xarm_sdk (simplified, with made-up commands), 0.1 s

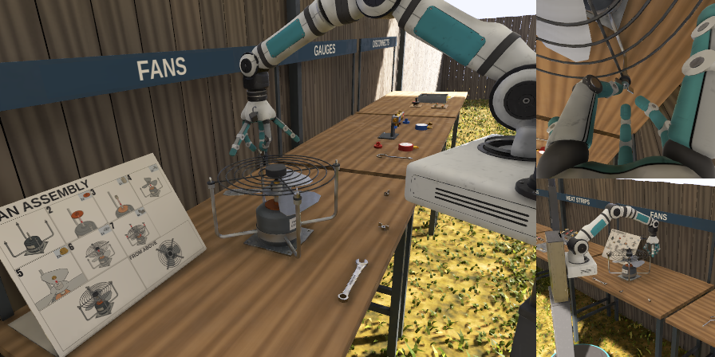R 707 188 219, 1 -1 -100, 100 -8 1, 29, tips 0 -20 145, 113 -36 129, 14 20 146, -14 19 146, -113 -36 129. Base. Camera -228 779 526, 78 -51 -35, -56 -82 -6
arm.set_servo_cartesian([706.8, 187.7, 219.2, 179.6, 0.6, 85.4])
arm.set_gripper_position(158)
arm.move_thumb(0.0, -20.3, 144.7)
arm.move_index(112.5, -36.3, 129.4)
arm.move_middle(13.8, 19.6, 146.2)
arm.move_ring(-13.8, 19.3, 146.1)
arm.move_little(-112.6, -36.3, 129.4)
base.move(0.0, 0.0, 0.0)

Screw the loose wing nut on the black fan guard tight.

arm.set_servo_cartesian([703.3, 198.8, 218.4, 179.9, 0.1, 84.5])
arm.set_gripper_position(219)
arm.move_thumb(0.0, -37.8, 150.7)
arm.move_index(112.0, -36.1, 129.9)
arm.move_middle(13.8, 19.7, 146.2)
arm.move_ring(-13.3, 18.8, 146.2)
arm.move_little(-112.2, -36.1, 129.8)
base.move(0.0, 0.2, 0.0)
